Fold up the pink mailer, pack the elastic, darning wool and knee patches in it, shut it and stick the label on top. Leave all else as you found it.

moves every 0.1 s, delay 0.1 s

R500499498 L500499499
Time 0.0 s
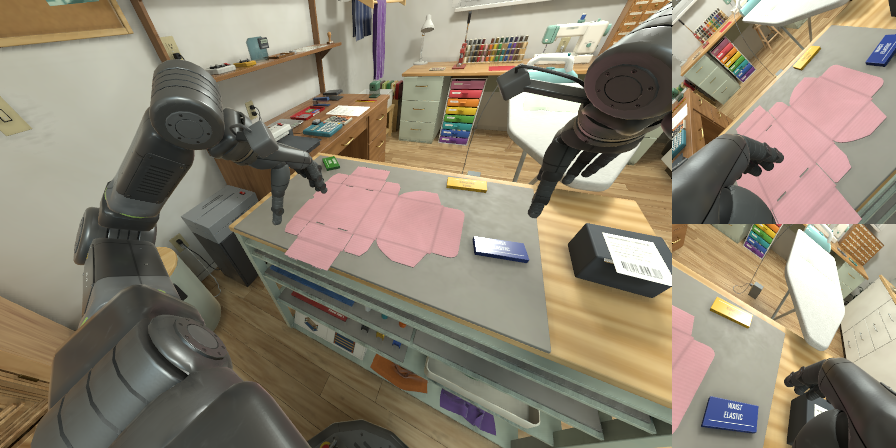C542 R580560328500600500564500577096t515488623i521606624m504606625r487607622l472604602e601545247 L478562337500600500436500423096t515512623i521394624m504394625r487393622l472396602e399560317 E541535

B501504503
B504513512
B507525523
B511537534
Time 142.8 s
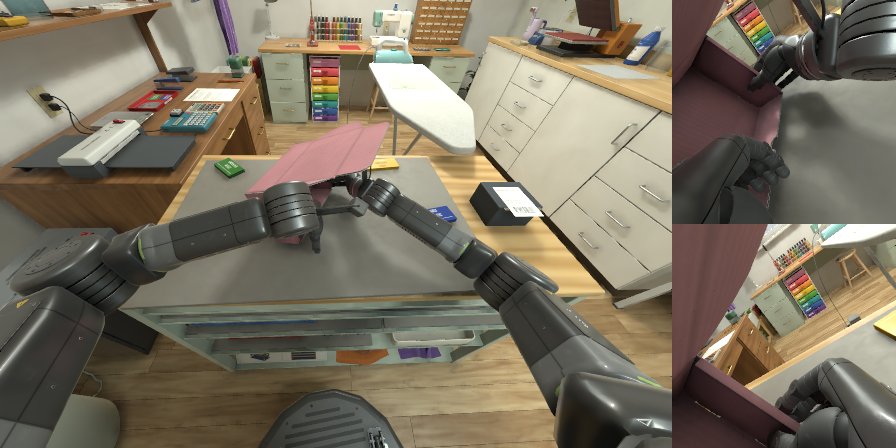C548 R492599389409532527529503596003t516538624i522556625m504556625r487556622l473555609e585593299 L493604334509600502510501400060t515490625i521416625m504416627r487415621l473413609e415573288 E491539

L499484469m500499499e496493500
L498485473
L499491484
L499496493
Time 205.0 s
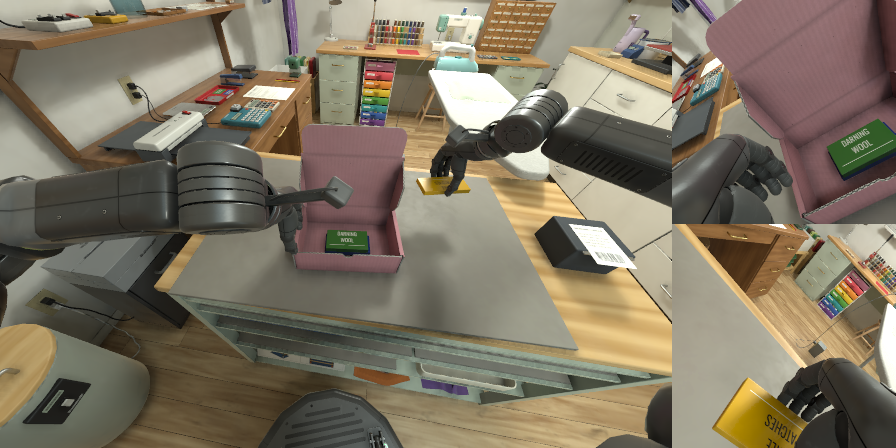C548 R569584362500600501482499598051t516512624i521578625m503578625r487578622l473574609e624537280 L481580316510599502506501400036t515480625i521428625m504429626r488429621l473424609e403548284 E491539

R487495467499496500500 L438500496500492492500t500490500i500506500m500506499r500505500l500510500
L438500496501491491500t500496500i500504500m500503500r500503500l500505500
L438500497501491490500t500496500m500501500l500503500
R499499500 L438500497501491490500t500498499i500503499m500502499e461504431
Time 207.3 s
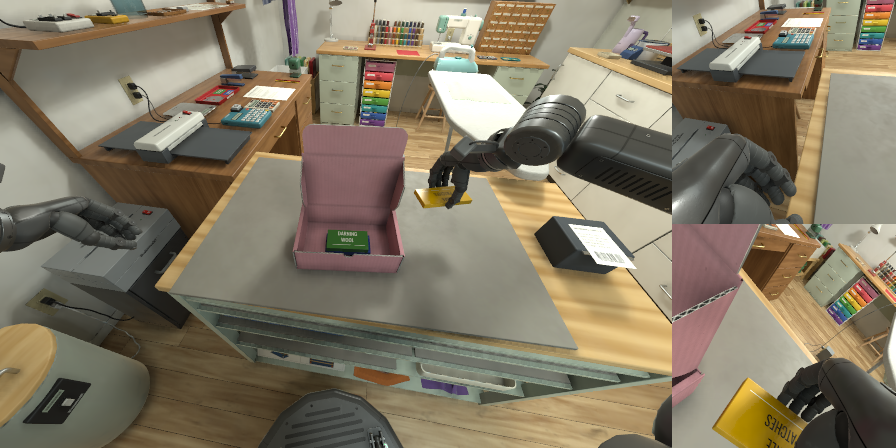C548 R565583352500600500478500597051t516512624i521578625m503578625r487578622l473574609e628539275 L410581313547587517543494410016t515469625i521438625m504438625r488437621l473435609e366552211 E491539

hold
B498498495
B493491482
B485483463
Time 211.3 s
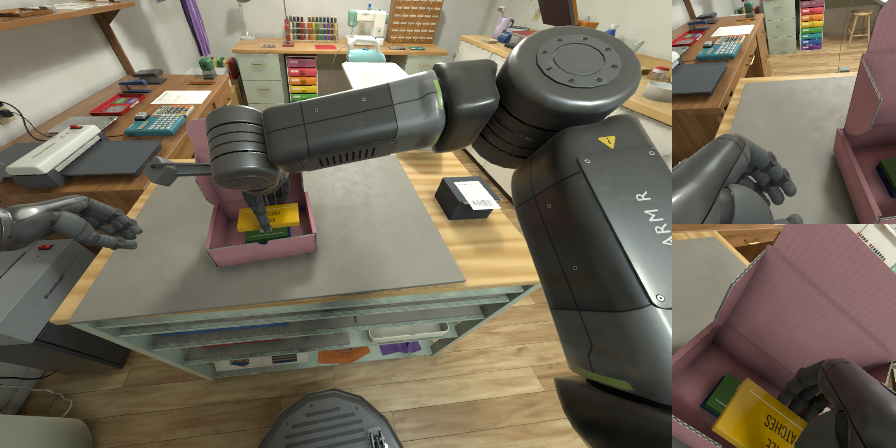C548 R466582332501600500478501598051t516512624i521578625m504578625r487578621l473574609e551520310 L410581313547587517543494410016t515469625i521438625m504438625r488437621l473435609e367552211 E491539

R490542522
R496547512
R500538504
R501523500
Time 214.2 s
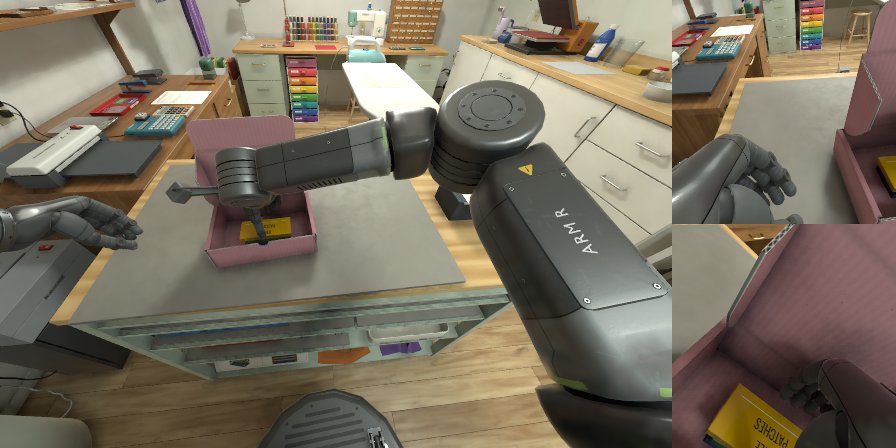C548 R460595340500600501477499597067t515505625i521587625m504588625r487588621l473590609e545529312 L410581313547587517543494410016t515469625i521438625m504438625r488437621l473435609e367552211 E491539

R529469467510492505500
R540482471512491505500t500502500i500497500m500497500r500497500l500498500
R551492483513490506500t500508500i500491500m500492500r500491500l500492500
R557496497513490507500t500512500i500488500m500488500r500488500l499488500e569504492
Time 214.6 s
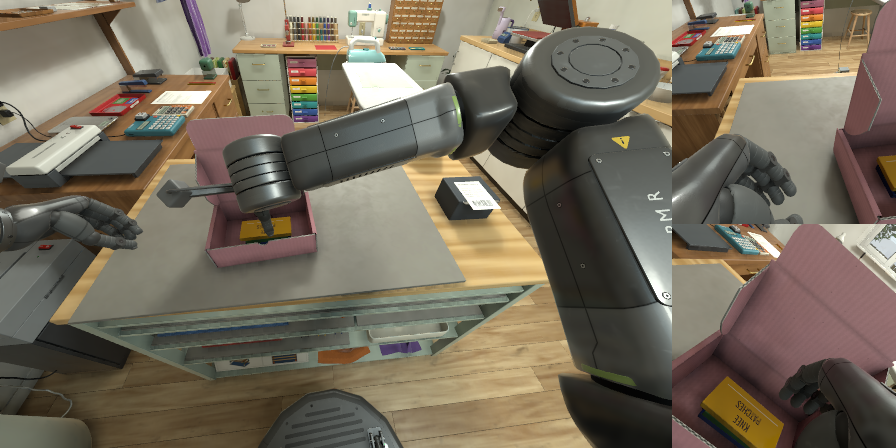C548 R470581330493599514468485594066t515506624i521587625m504588625r487588621l473590609e559519310 L410581313547587517543494410016t515469625i521438625m504438625r488437621l473435609e367552211 E491539

R561499506512490507500t500511500i500490500m500489500r500490500l499489500e580512487
R562500509512490507500t500503500i500495500m500495500r500495500l500495500e583522480
R563501510512490508500t500503500i500497500m500497500r500497500l500498500e585531470
R562501512513490509500t500499500i500499500m500499500r500499500l500499500e584536459
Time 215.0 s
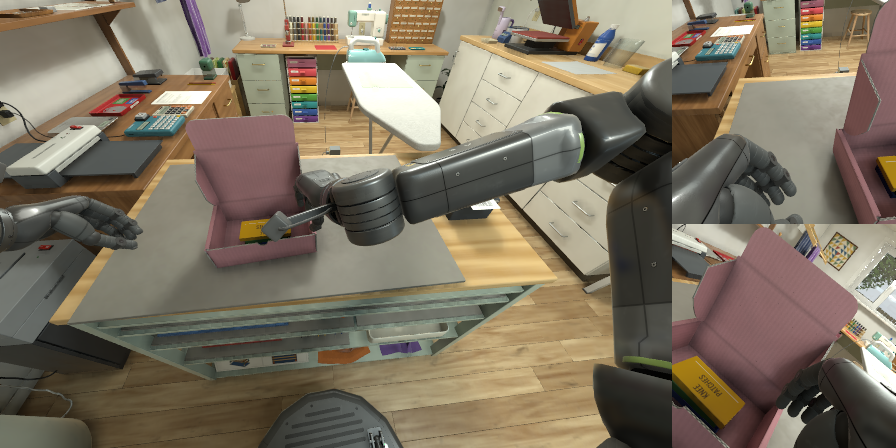C548 R492580331480594529458466584043t515517625i521575625m504575625r487576621l472577609e589523305 L410581313547587517543494410016t515469625i521438625m504438625r488437621l473435609e367552211 E491539

R558498516514490509500t500509498i500495499m500497499e577537451
R550494521514490509500t500502500i500499500m500499500e562536449 L503499500e500503501
R533485530514491508500t500507499i500497499m500498499e538526464 L515502506e500503514
R515475538514492507500t500498501i500502501m500501501e515514484 L529505513
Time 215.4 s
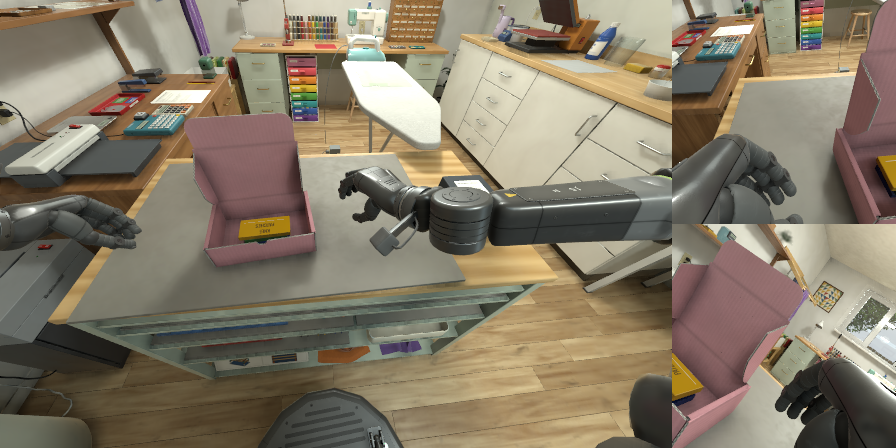C548 R511580337467586540454448572037t515520624i521572625m504574625r487575621l472576609e619537288 L410580313547587517543494410016t515469625i521438625m504438625r488437621l473435609e366552211 E491539

R496467540511494505500m500501500e496498505 L537511516
R485462540507496504500e483486517 L538514516
R478455537506497503500i500501500 L538515515
R477455534504499502500 L534516512
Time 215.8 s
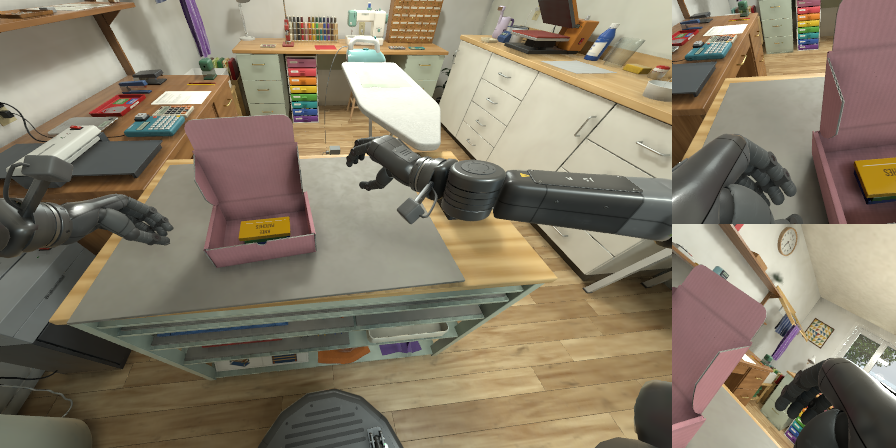C548 R514568354454574549452433556038t515520625i521573626m504574625r487575621l472576609e620538286 L423584319547587517543494410016t515469625i521438625m504438625r488437621l473435609e366556223 E491539

R477453532503500501500 L523510507
R478455529503500501500
R486470518 L501499499
R495486507
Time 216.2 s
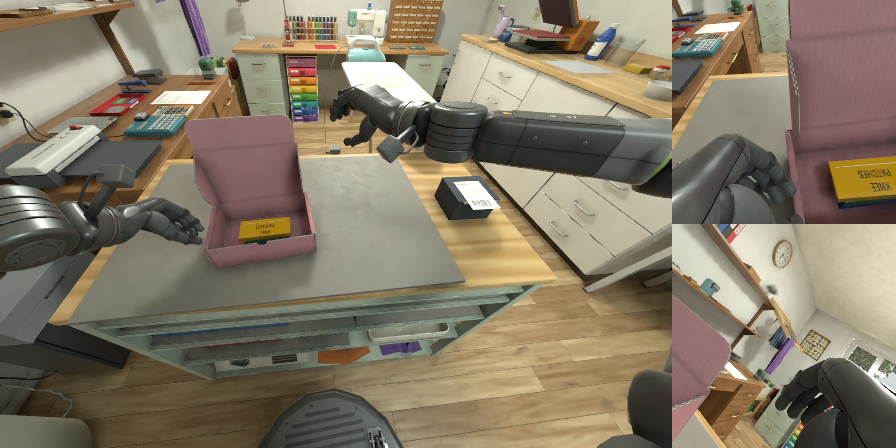C548 R505550367452571552452430553039t515520625i521574626m504574625r487575621l472576609e609527293 L432589322547587517543494410016t515469625i521438625m504438625r488437621l473435609e368559233 E491539

R501497500 L501499499500501500500
hold
R501499499500500500500
R500499499
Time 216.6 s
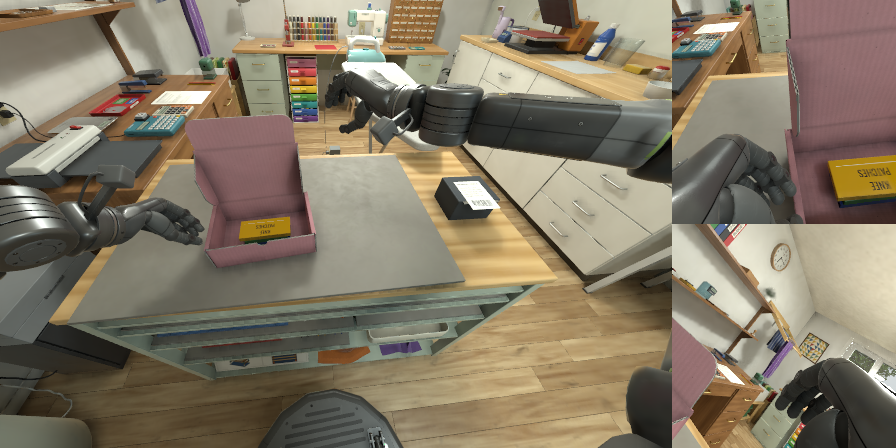C548 R503547369452570553453429552039t515520625i521574626m504574625r487575621l472576609e607525294 L432589322547587516542494410016t515469625i521438625m504438625r488437621l473435609e368559233 E491539

hold
R491500497e493496504 L501502499
R474501494 L504509500
R459501491 L505514500
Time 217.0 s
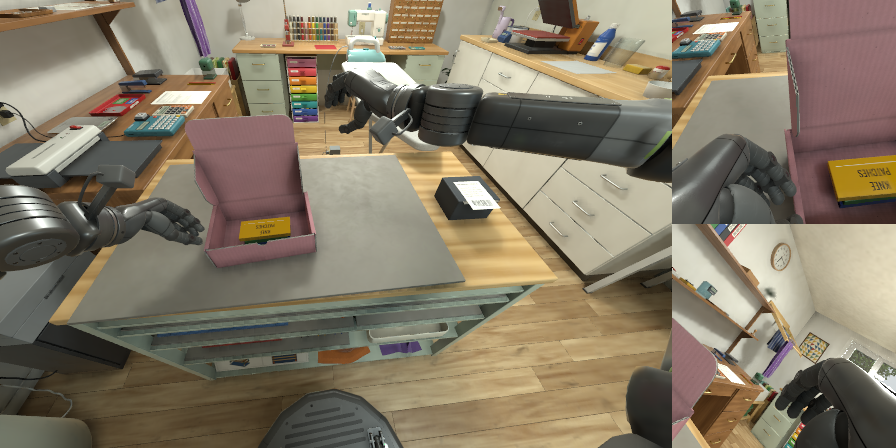C548 R503547369452571552453429552039t515520625i521574626m504574625r487575621l472576609e607525295 L432589322547587516542494410016t515469625i521438625m504438625r488437621l473435609e368559233 E491539

R453502490 L503515500
R453502489 L501510500
R453503489e463498519 L501509499
R454504490e460497517 Lt498499499
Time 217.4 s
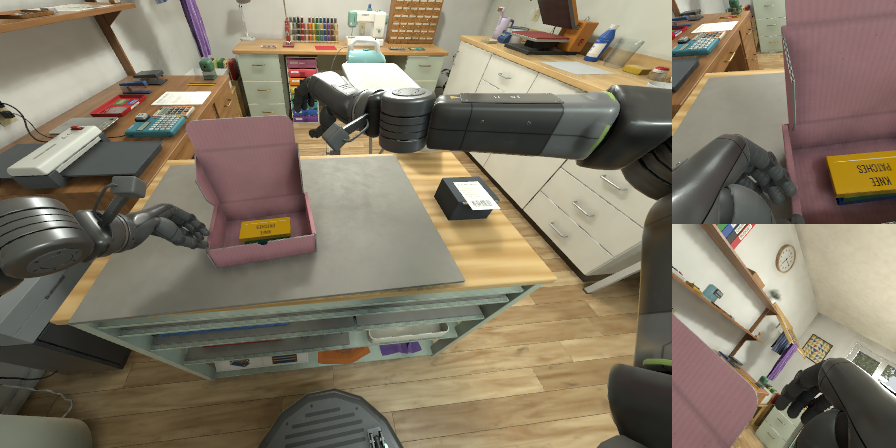C548 R488548366452571552452429552039t515520625i521574626m504574625r487575621l472576609e595525303 L433593323548586517542494409016t516470625i521438625m504438625r488437621l473435609e368561233 E491539

R455504489e460497515 Lt497499500e500500501
R465505481498502499500t500506500i500494500m500495500r500495500l500495500e469492508
R483501465495504496500m500490500r500490500 Lt496498500
R498502452492507494500i500494500m500495500r500495500l500495500
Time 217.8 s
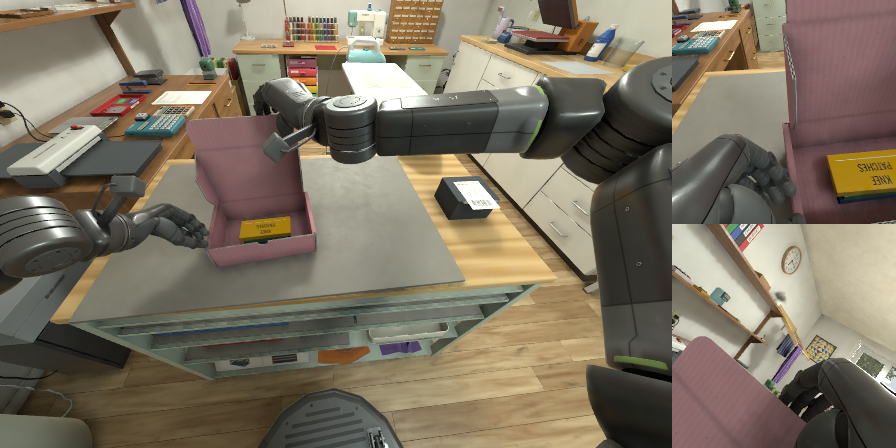C548 R468550360453571552452430553037t515521625i521573626m504573625r487574621l472576609e580523308 L433593323548586516542494409017t517470624i521438625m504438625r488437621l473435609e369560233 E491539

R504505448491508492500t500505500i500499500m500495500r500495500l500495500e487469488 Lt495497500
R502510448489509492500t500504499i500497499m500500499r500495500l500493500e481469488 Lt495497500
R501515450488509491500t501516495i500490497m500496499r500495500 Lt495497500
R500521452488509492500t503528489i499482495m500494498
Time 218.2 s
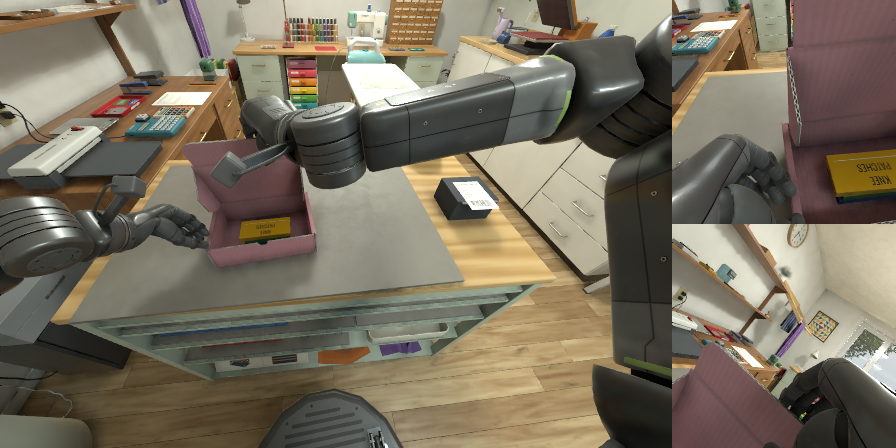C547 R468553341465581548453441566025t515528625i521569626m504566625r487566621l472568609e574512305 L433593323548586516542494409016t517469624i521438625m504438625r488437621l473435609e368560234 E491539

R499526456488509492500t503530486i499481494m500492497e469486496 Lt494497499
R499532459487510493500t502521490i500485495m500493497l500499500e466491498
R498536462486510493500t501509497i500489497m500496500r500497500l500496500e464496500
R498531472489507494500t500502500i500493499m500500501
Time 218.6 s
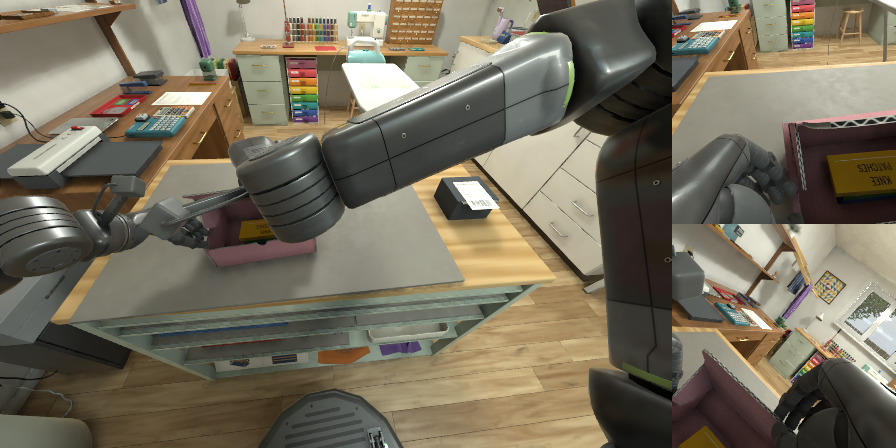C547 R468563323480590538457457580001t516544619i520561624m504560622r487563621l472565609e563506303 L433593323548586516542494409015t515468624i521438625m504438625r488437621l473435609e368560234 E491539

R498517486t500498501i500497500m500502502r500497500 Lt496498500
R499506496497501499500t500498501i501501501m500504502 Lt496499500
Rt500497500i501502500m500503501
Rt500499500i501500500m500499500r500499500l500499500 Lt496499500
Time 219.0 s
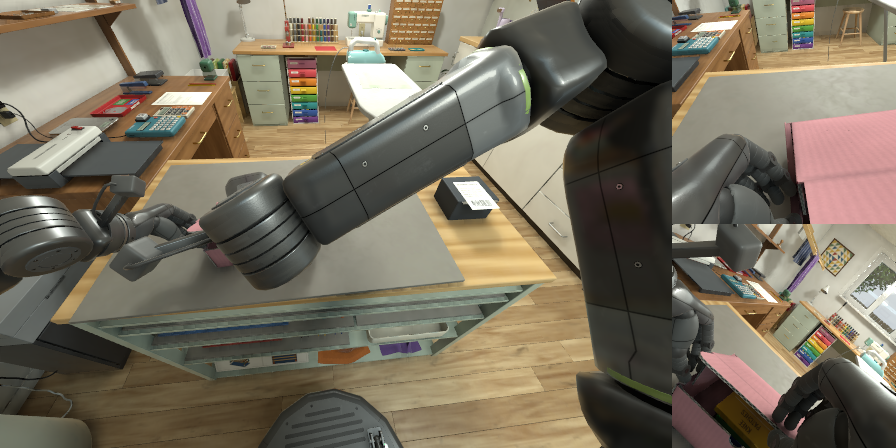C547 R469571315487594530461467586008t516538622i520560625m504561624r487559621l472561609e556507304 L433593323548586516542494409014t515468624i521438625m504438625r488437621l473435609e369560234 E491539

Rt499491502i500504501m500502501r500506500l500506500 L502508500
Ri500504501
R500500502i500504501
R500501503i500503501m500501500 Lt496500500
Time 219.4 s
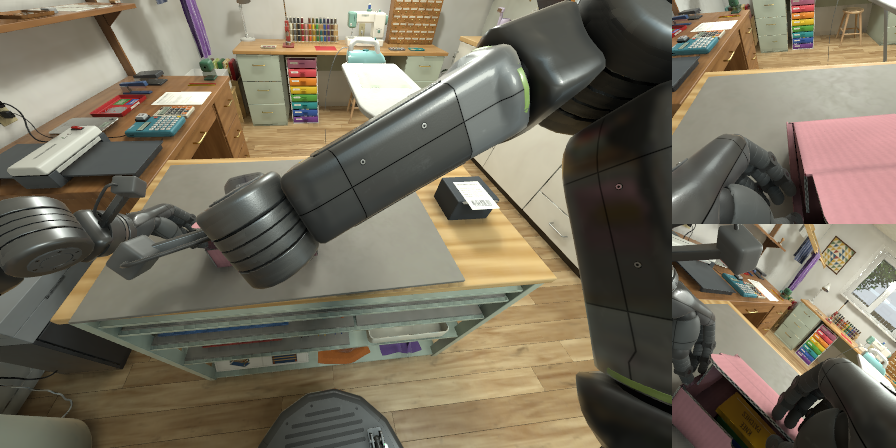C547 R468571315487595530461468586016t515532624i521563625m504564625r487563621l473565609e555507304 L433593323548586517542494409014t515467624i521438625m504438625r488437621l473435609e369560234 E491539

hold
Ri500501500
Lt496501500
Ri500499499
L501506501
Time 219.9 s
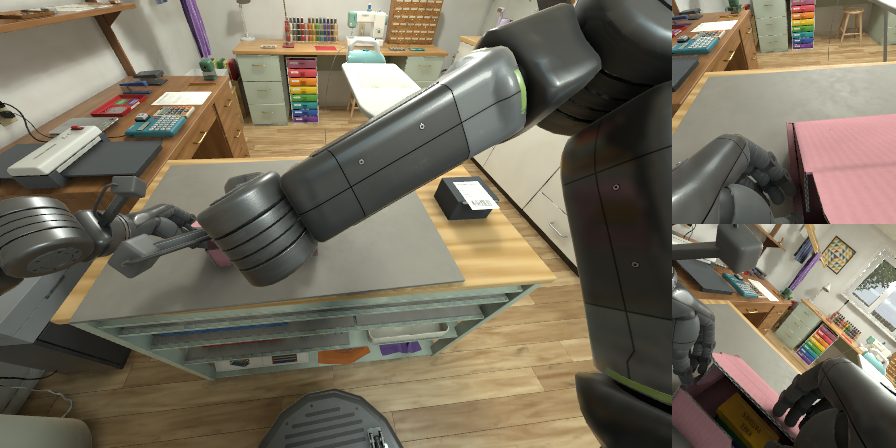C547 R468571315487595529461468586021t515529624i521566626m504564625r487565621l473567609e555507304 L433593323548586517542494409014t515467624i521438625m504438625r488437621l473435609e369560234 E491539

L494498503501506503500
Ri500498500 L487488505503513506500
L486482508505517508500
L489482507505517508500t502503500i500497500m500497500r500498500l500497500
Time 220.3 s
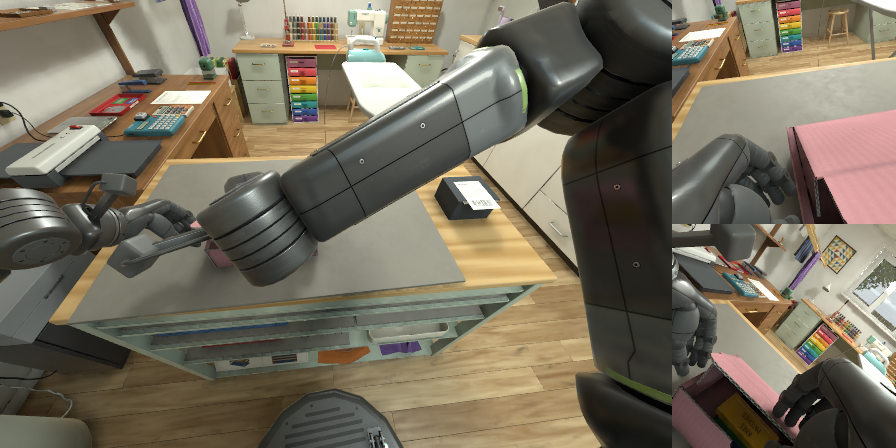C548 R468571315487595529461468586020t515529624i521565625m504565625r487565621l473567609e556507303 L430591324545588513532497405015t511468624i521438625m504438625r488437621l473435609e368559232 E491539

L493487508505517509500t503509500i500491500m500492500r500492500l500492500
L494490509506517509500t503510500i500490500m500490500r500490500l500490500
R501502498499500500500i499499500 L494493509506517509500t502508500
R500504497499501499500t500501500r500498500l500498500 L494494509505517509500
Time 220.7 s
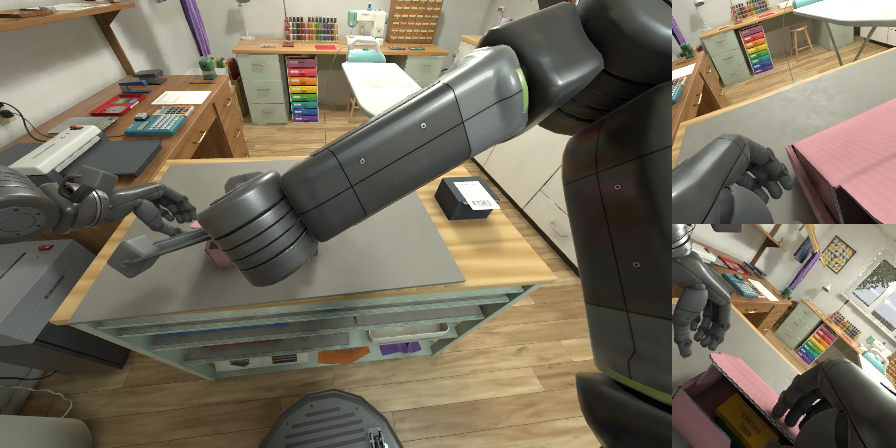C548 R468571315487595529461468586020t515529624i521565626m504565625r487565621l473567609e556507303 L426587327537592510509507401032t514476624i521430625m504430625r488429621l473427609e368558233 E491539

R500505496498502499500m500499500r500499500l500499500 L496494509505517509500
R500505496i500498500 L497494510506517509500
R500505496498502500500 L498495510506517509500
R500505496r500499500l500499500 L499495509505517509500
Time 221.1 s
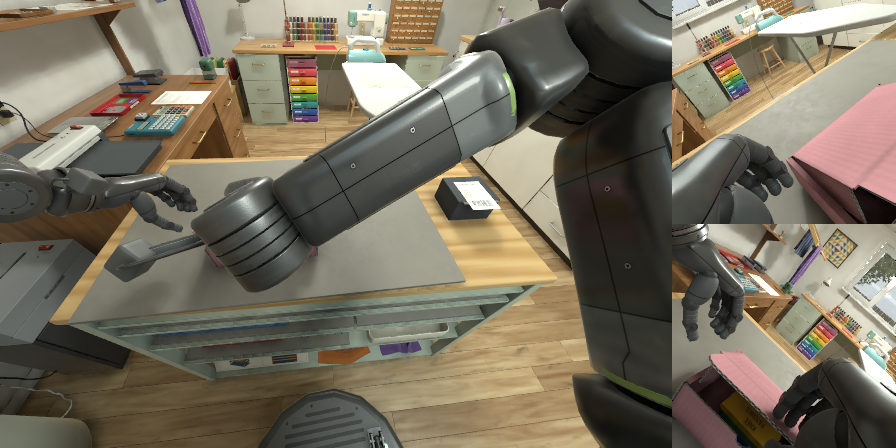C548 R468573314488595528462470588019t515530624i520564626m504564625r487564621l473566609e554508303 L424585331529595508488512402036t515479624i521428625m504428625r488427621l473425609e369558236 E491539

R500505497499502500500r501500500l500501500 L500496509505517510500
R500505496499501499500i501499499l500501500 L501496510506517510500
R500505496498502499500l500501500 L502497510506517509500
R500505496l500499500 L503497510505516509500e505498515
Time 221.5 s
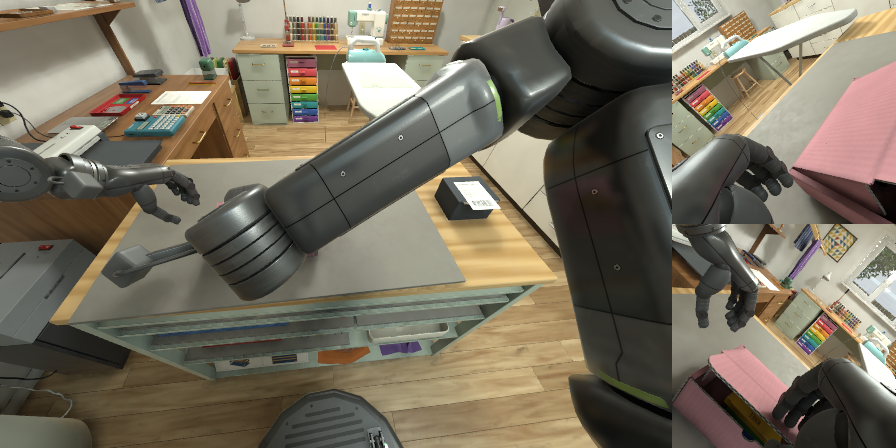C548 R468575313489596526464471589018t515530624i521563626m504564625r488564621l473566609e552508304 L423584335518598510463516408036t515479624i521428625m504428625r488427621l473425609e371559241 E491539

R500505496498502500500r499500500l500499500 L506497511505516509500
R501505496m500499500 L508496511505517509500
R501505496499502499500 L510497512506517509500
R501505496499502499500t500501500m500499500 L512497512506517509500
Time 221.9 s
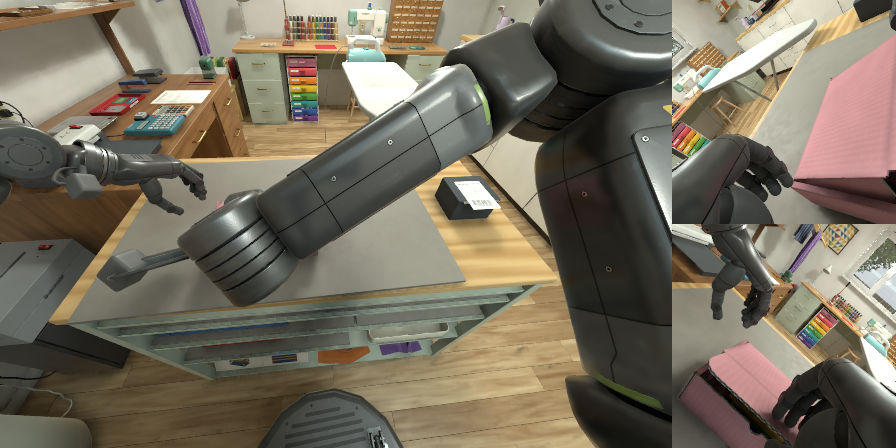C548 R467578311490597524466474591018t515530624i521563625m504564626r487564621l473566609e550509304 L424583340508599514439516422036t515479624i521428625m504428625r488427621l473425609e373558247 E491539

R500505496498502499500t500504499m500498499r500495500l500495500 L514499512505517510500
R500505497t501507498i500498500m500497499 L517499513505517510500
R500505497499501500500e494500499 L521500514505517509500
R500505496499502500500t500505499r500503500l500503500 L524500515506516509500
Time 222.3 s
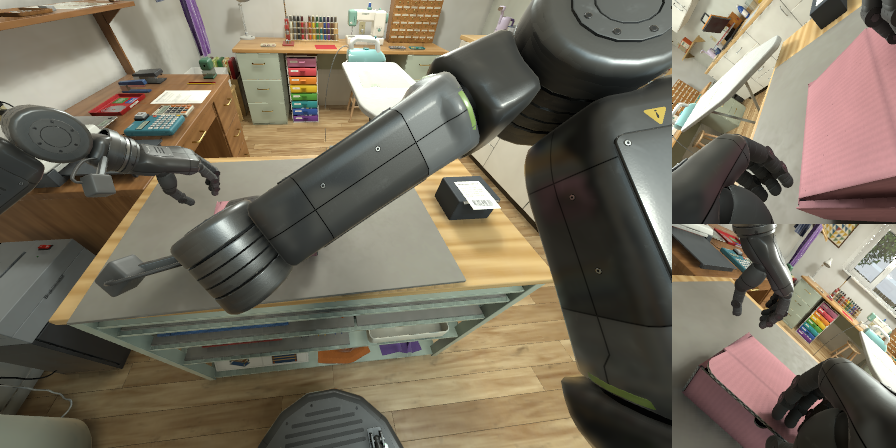C548 R467580310492597523468476592013t516534623i521562625m504563625r487560622l473561609e548510304 L430583346499598520421512440036t515479624i521428625m504428625r488427621l473425609e377558255 E491539

R500504495498502500500t500504499i499498499 L527501515506516509500
R500505496498502499500t499495502i500501501m500500501r500503500 L529501516506517509500
R501505497i500501501 L535503518505517509500e524497529
R500506497499502500500 L541506518505515508500e527497530
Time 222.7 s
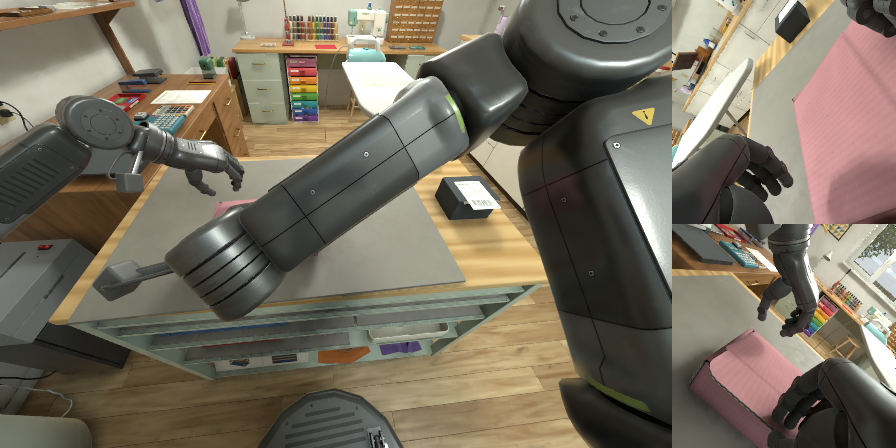C548 R467582309494598521470478593011t515536623i521561625m504562625r487563622l473565609e546510304 L440583353493596528408505460036t515479624i521428625m504428625r488427621l473425609e384559265 E491539

R500513496498502500500m501501500 L544514515503509506500
R500522495 L541522510502504503500
R500527495497501499500 L526526504
R500527496 L511522501
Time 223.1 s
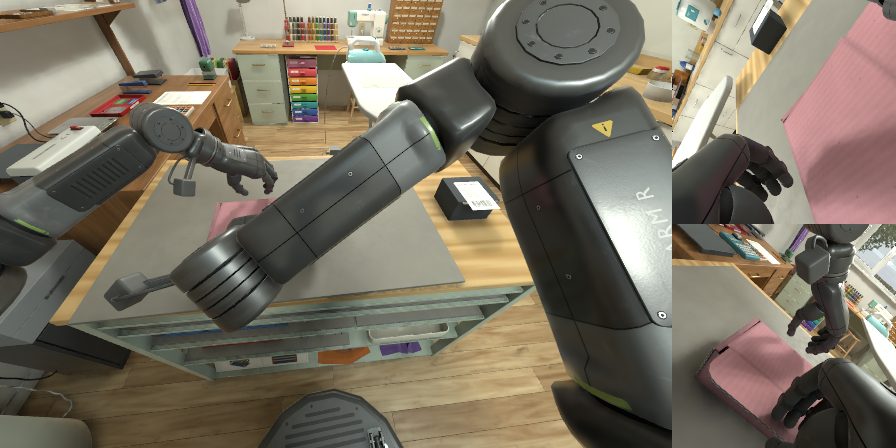C548 R466589308495598519472481594015t515532624i521562626m504563626r487563622l473565609e542513305 L455590359490594533404500471036t515479624i521428625m504428625r488427621l473425609e393560276 E491539

R499527501 L502513499
R499528506e496524510 Li500498501
R499526513499500500500m499499500e501528511 L499509499i501497501
R499520514i500501500e504523510 L499509500498500501500
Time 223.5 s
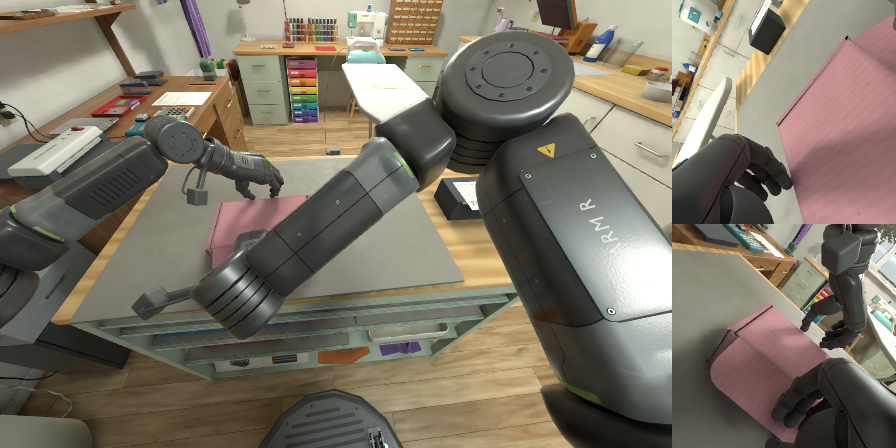C547 R466598309495598518473482594015t515532624i521562626m505563625r487563622l473565609e539521308 L457593360491594534404501471035t515479624i520430624m504428625r488427621l473425609e394562277 E491539

R501496504 Li501496502
R504476492499501499500t500503500i500497500m500501502r500497500l500497500 Li502495502
R504458492499502500500t500505500i500496501m500498502r500495500l500495500
R502449499500503500500t500505500i500496500l500495500e512472491 Li502494502
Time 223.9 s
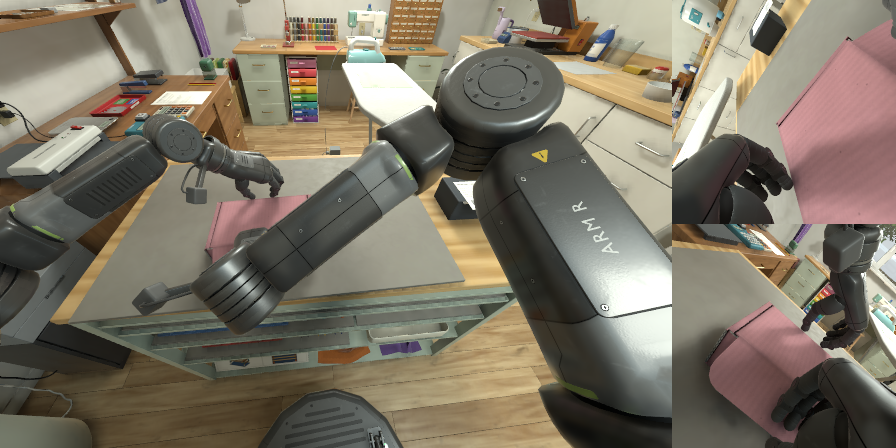C548 R466596309496598517473483595012t515533625i521560625m504560625r487561622l473564609e540523310 L457593360492594534404502471035t515479624i520430625m504428625r488427621l473425609e394562277 E491539

R501448507500503500500t500505500i500494500m500494500r500495500l500495500e514472490 Li502493502
R501449512500503501500t500505500i500493500m500494500r500495500l500495500e516476491
R502456509498502506500t500505500m500495500r500495500l500495500e521485495 Li502492502
R503464504498502511500t500505499r500495500l500495500
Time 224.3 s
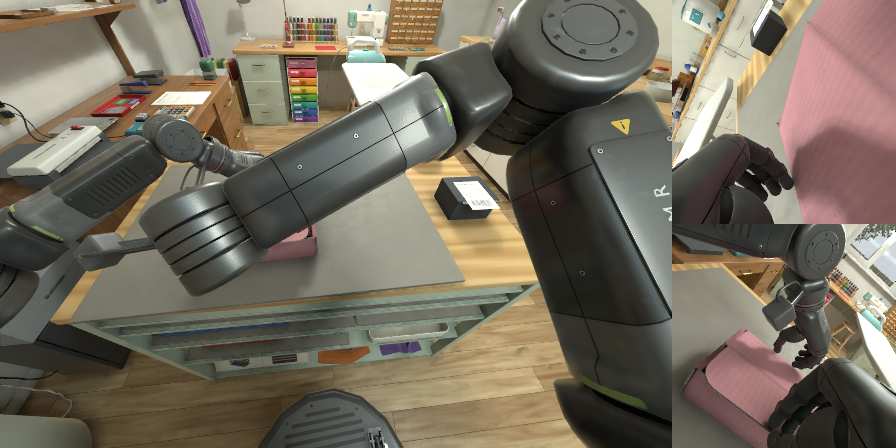C548 R466576311495598517477482596000t515539625i521553626m504553626r487555622l473557609e545514306 L457593360492594534404502471035t515479624i521430625m504428625r488427621l473425609e394562277 E491539

R504478496497501515500t501511496i499492497m500496498 Li502491501
R504489490497500517500t502520492i499488495m500494497
R504499485497499517500t503526488i499485493m501493496 Li502490501
R504503485497499516500t503520492i499488495m501495498
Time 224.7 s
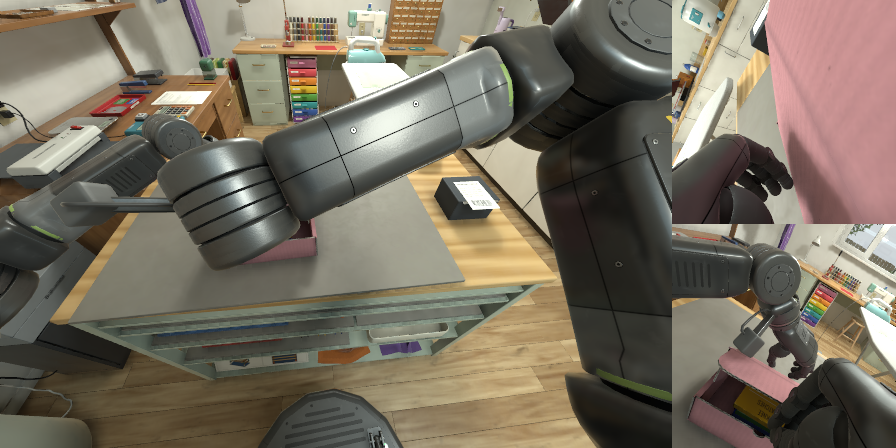C548 R466568309476596513482482597000t514544623i521551626m504549625r487551622l473553609e555513307 L457593360492594534404502471035t515479624i521430625m504428625r488427621l473425609e394562277 E491539

R503503489498499511500t502509497i498494498m500498499 Li502490502
Rt500497501i496501501m499499500 Li502490502
Rt501496501i498500500 Li502489502
Rt501496501i499500500m500499500
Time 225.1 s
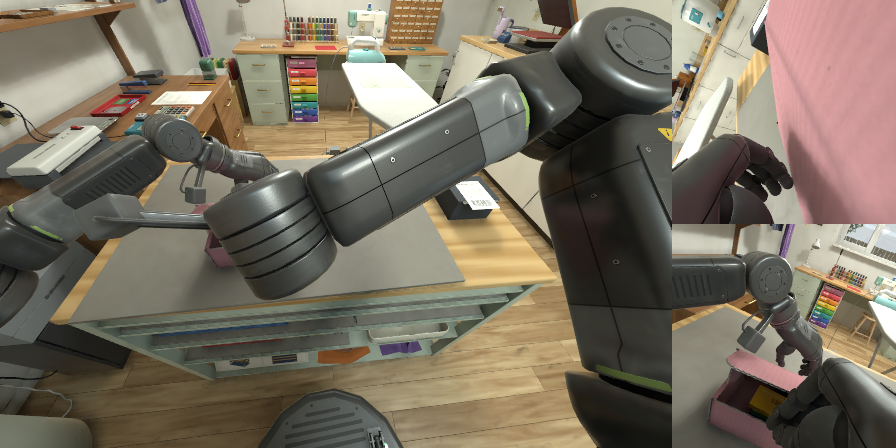C548 R466569306464593510483482597000t513547623i522551626m504551626r487551622l473553609e559516309 L456593360492594534404502471035t515479624i521430625m504428625r488427621l473425609e394562277 E491539

Rt501498500
Ri501500500 Li502488502
Rt501500500
R502499499t501501499
hold
Li503487501
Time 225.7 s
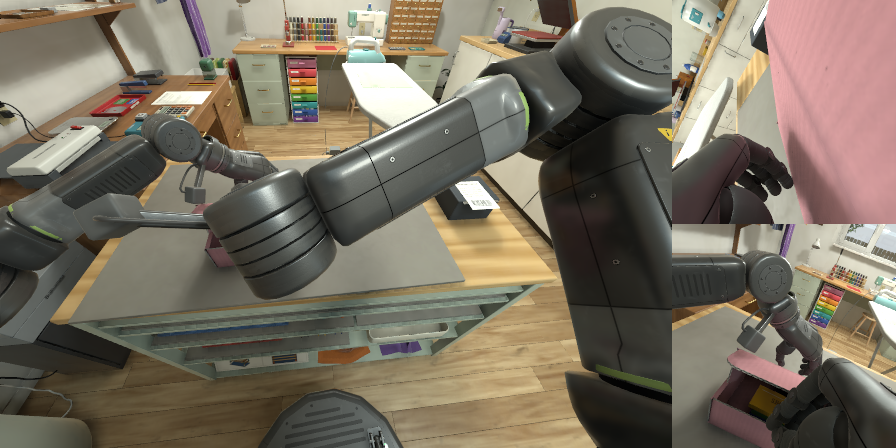C548 R466569306464593510483482597000t513544623i523550626m503550626r487551622l473553609e559516309 L456592360492594534404502471035t515479624i521429625m504428625r488427621l473425609e394562277 E491539

Lt501500500
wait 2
R500500507
R499501513e502501500 Li502487501
R499505516500501499500
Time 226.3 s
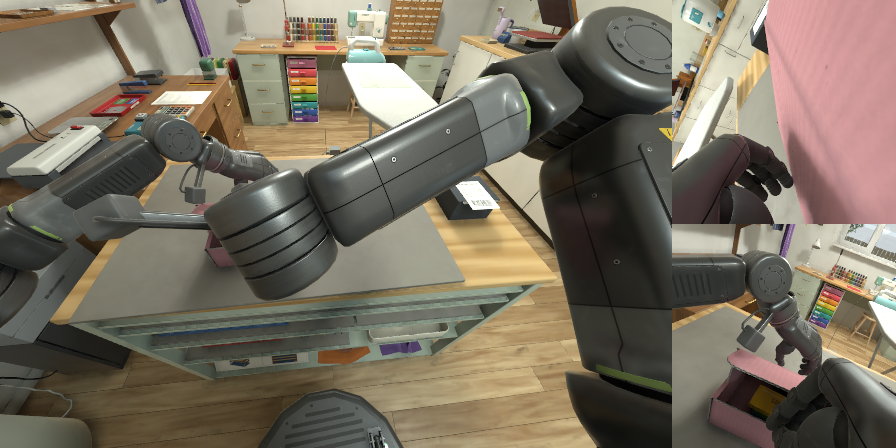C548 R467569305464593510483482597000t513544622i523551626m503550626r487551622l473553609e560517309 L456592360492594534404502471036t515479624i521428625m504428625r488427621l473425609e394562277 E491539

R498508515500501497500 Lt500501500
R499513510502501494500 Li502486501
R499517506503501493500m500501500 Li502486502
R499521504504501493500t500501500
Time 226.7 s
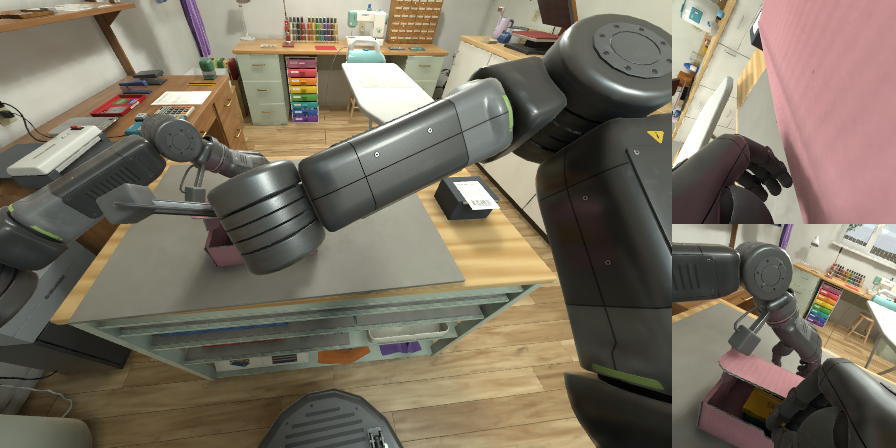C548 R466572311468594512483482597000t514544622i523550626m504548625r487551622l473553609e558517309 L456593360491594534404502471036t514478624i521428625m504428625r488427621l473425609e394562277 E491539

R499522505503501493500 Li503487502
R499522506503502493500t500501500
R499521506502502493500e483502500 Li504488501
R500521505502501493500t501500499m499503501 Lt503502501
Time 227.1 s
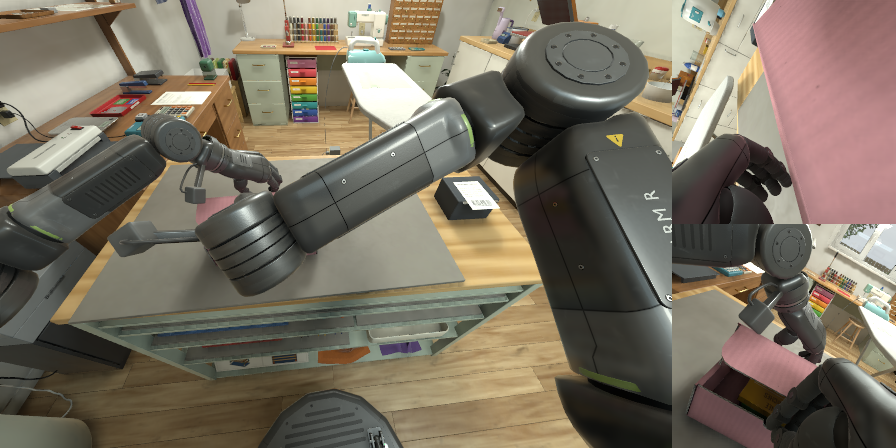C548 R466580313477596517483479596000t514543623i523551626m504548625r487551622l473553609e552519310 L456593360491593534404502470036t513478624i520427626m504428625r488427621l473425609e394562277 E491539

R500521505502501493500
R499527506501502490500
R499530508500503488500 Li504489501
R500522506500502491500 Lt503501500
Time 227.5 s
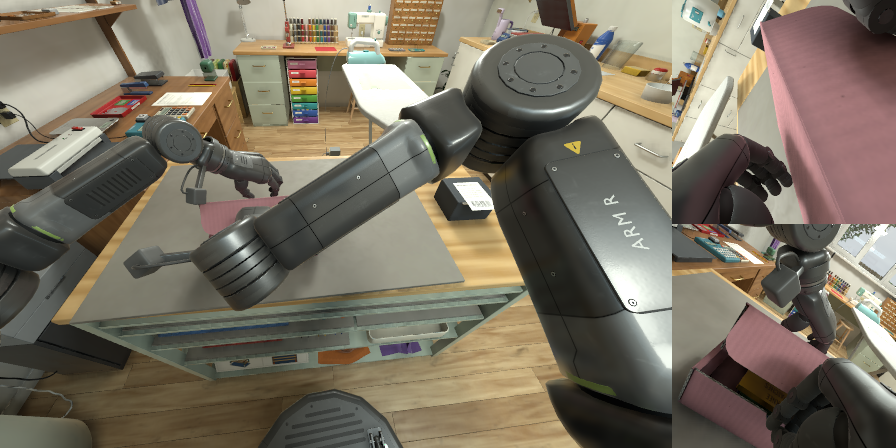C547 R465589315488597520483478596000t514543622i523551626m503548625r487551622l473553609e544522310 L456593360491594534404502471037t514479625i521427626m504428625r488427621l473425609e394563277 E491539

R500509503500501496500 L502510498
R501501501
hold
hold
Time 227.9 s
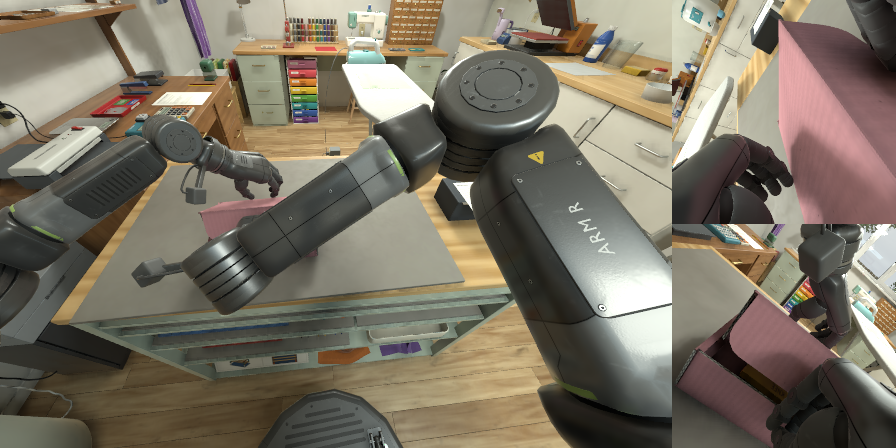C547 R465595316497598521483479596000t514543622i523551626m503549625r487551622l473553609e540524310 L456593360491594534404502471037t515480625i522427626m504428625r488427621l473425609e395562277 E491539

R501500502494500499500t501501500m500502500 Li503489501
R501501504488500498500 Lt502500500
R501501505485500498500e512503504 Li502489501
R501502504484499498500m500501501
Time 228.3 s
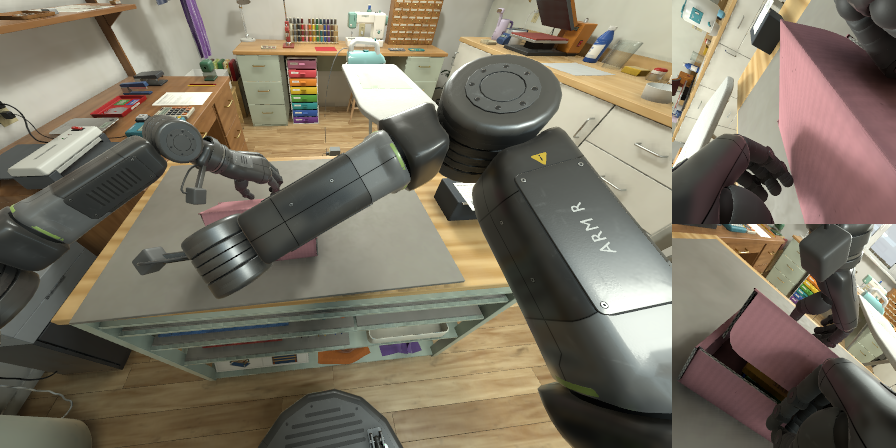C547 R465596317499599511483489598000t514543622i523551626m503549624r487551622l473553609e541525310 L456593360491594534404502471037t515480625i521427626m504428625r488427621l473425609e395562277 E491539

R501504500483500498500 Lt502499500
R502507495483500498500
R502509492486500498500t501501500i499499499
R502508493491500499500
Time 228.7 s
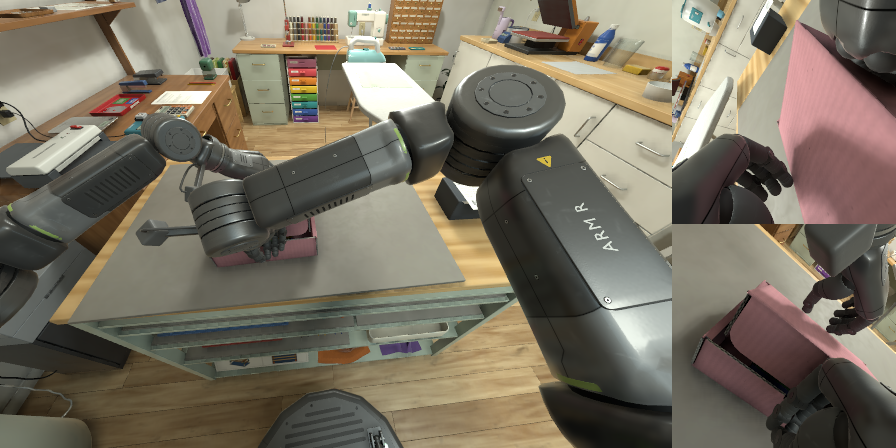C548 R466597315502600490483510598000t514543622i523551626m503549625r487551622l473553609e544527312 L456592360491594534404502471037t515480625i521427625m504428625r488427621l473425609e394562277 E491539

R502505495
Rm501501500
R501500499 Lt503498500
Ri500498500m501500499
Lt503498499
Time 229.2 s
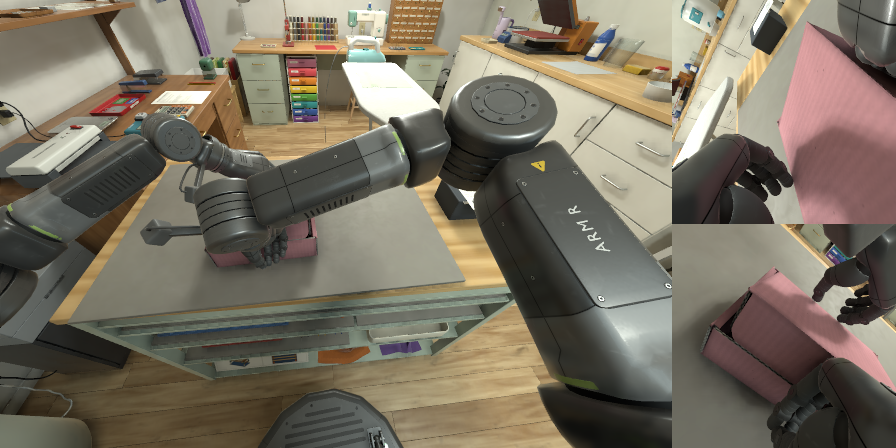C548 R466599313503599485483515597000t514543622i522551625m504550625r487551622l473553609e545529312 L456592360491594534404502471037t515480625i521427625m504428625r488427621l473425609e394562277 E491539

R501499496
R503499490
R512495489500499500500t500499500i500501500m500501500r500502500l499502500 L502504498i502489501
R529487494502498501500t500490501i500509501m500509501r500510501l499508501e527486499 L502494499t502499500
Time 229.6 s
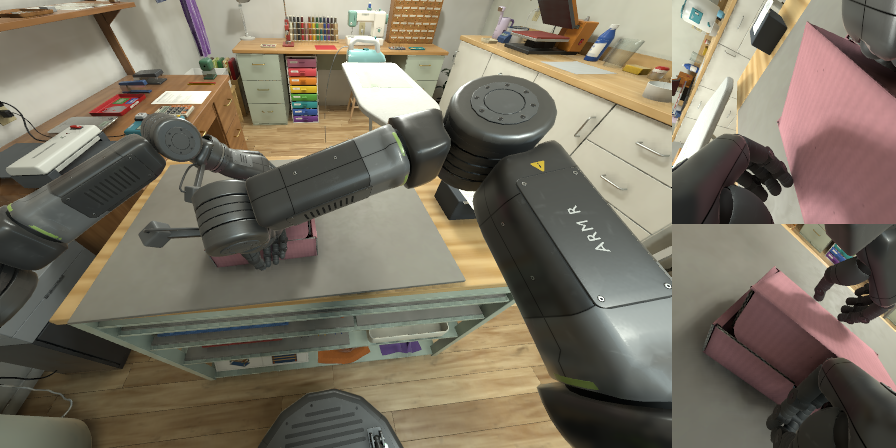C548 R466599311503599485483515597000t514543622i523551626m504550625r487551622l473553609e545529312 L456592360492594534404502471036t515479624i521427625m504428625r488427621l473425609e394562277 E491539

R542480503505498501500t500480501i501518501m500515501r500518501l498517501 L503484489e496488498
R548478511508497502500t500478501i500520500m500517500r500520500l500519500 L504474470i500498499
R546479516509496502500i499516500m500514500r500513499l501514499 L504472452t499492499i498512499m500502500
R544482520509495502500i498507499m500509500r500507499 L504480443t498501500i498499499m500500501
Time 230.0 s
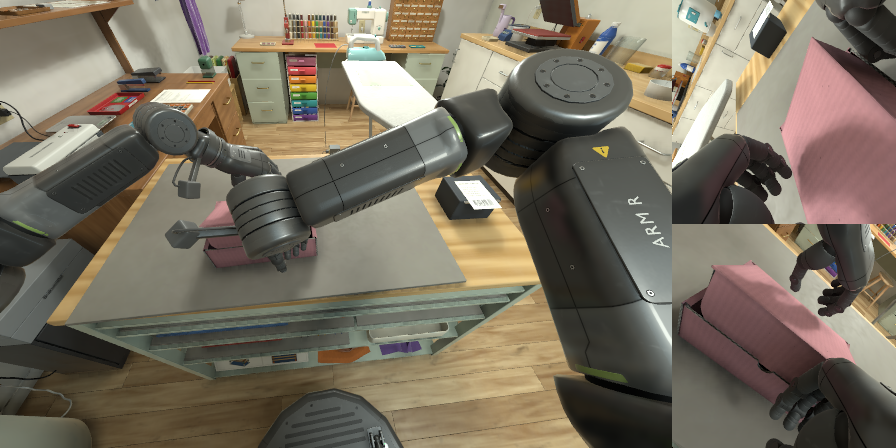C548 R480593311501600491480509598022t514527623i523566627m504563626r487566622l471568610e559523310 L457587354490594533404500471040t517478624i523418626m504428625r488427621l473425609e392558274 E491539

R543484524510496502500t501498500 L504495445t498502501i499501500
R543485528510496502500t501500501l500501500 L504512450i500503500m500499500
R542486528510495502500e555504483 L504523462
R542485529511495503500t500501501e555504478 L503523478i500507500
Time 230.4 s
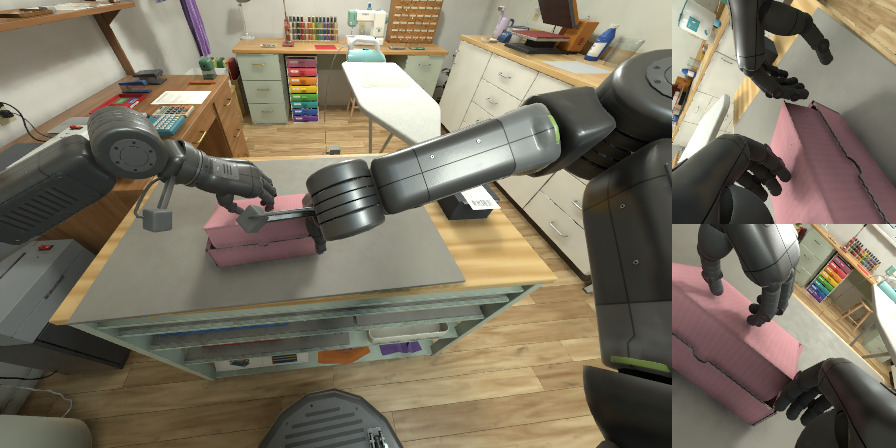C548 R494587320498600503475497597037t514520623i521573626m504572626r487573621l473575609e581523308 L458583336490594534404500471038t515477624i521421626m504428626r488427621l473425609e383558265 E491539

R542485529511495503500 L502518491i500505500e496505494
R541486530511496503500t500501500 L501516497
R532489524509496502500 L500513498i501502499
R517494512505498501500
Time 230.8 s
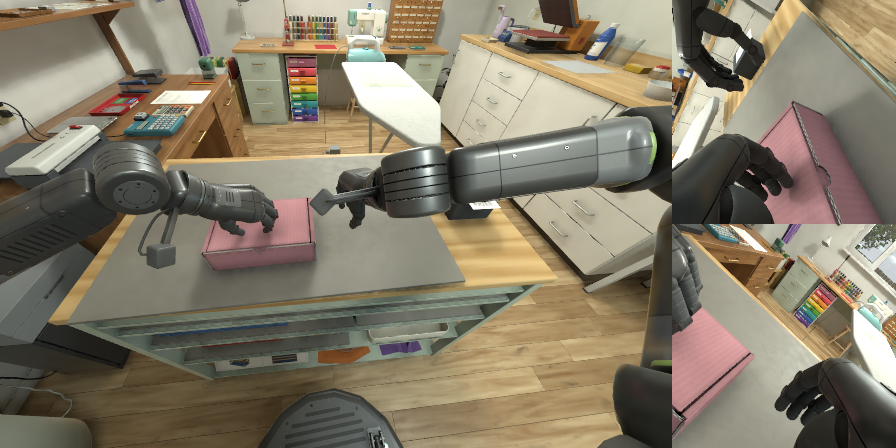C548 R512581334493598518468480593037t515521625i521573626m504572626r487573621l472575609e602525298 L459592328490594533404500471036t515479625i521428626m504428625r488427621l473425609e380561261 E491539

R515498508504500501500t500501500i500499500m500499500r500498500l500499500 L489499496498499499500
R527499513508502501500t500501500 L472488492497498495500
R543499519512504502500 L455482488496497491500i501500501
R550498519513504503500e538523466 L447484485495496489500i500499501
